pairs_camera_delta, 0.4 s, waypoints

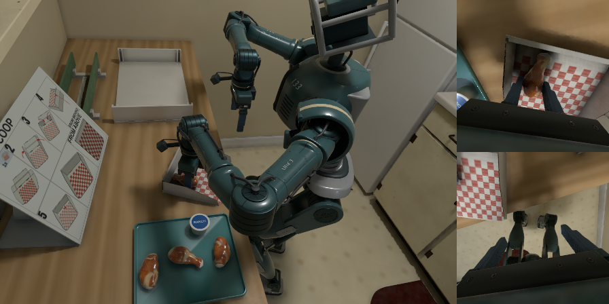R 29 -119 1019, -11 72 69, -15 -70 70, 110. L -115 86 924, -12 73 67, 22 -64 73, 38. Base. Camera 737, 12 -72 -68

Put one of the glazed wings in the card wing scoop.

R: position x=+0 y=+0 z=+0 | L: position x=-1 y=+7 z=+7 rotation rx=+0.1 ry=-0.1 rz=-0.1 grip=+10 | base forward=+0 left=+0 turn_left=+0.0
